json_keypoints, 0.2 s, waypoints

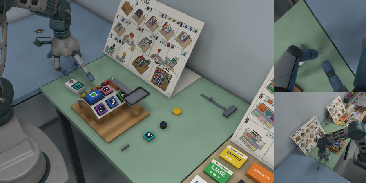R 419 325 48, 0 0 -100, 99 17 0, 19, tips 0 -19 157, 124 0 138, 0 18 157, -124 0 138. Base. Camera 16 -527 747, 49 55 -67, 74 -67 -1
{"arm": {"points": [418.2, 325.2, 167.5, 399.5, 321.8, 47.5, 437.6, 328.4, 47.6], "thumb": [0.0, -19.2, 157.4], "index": [124.3, 0.0, 137.8], "middle": [0.0, 18.5, 157.1], "ring": [-124.3, 0.0, 137.8]}, "base": [0.0, 0.0, 0.000]}

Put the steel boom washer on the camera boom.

{"arm": {"points": [415.9, 325.1, 144.2, 396.5, 321.6, 24.2, 436.1, 328.4, 24.3], "thumb": [0.0, -19.8, 157.7], "index": [123.9, 0.0, 137.7], "middle": [0.0, 19.5, 157.6], "ring": [-123.9, 0.0, 138.5]}}
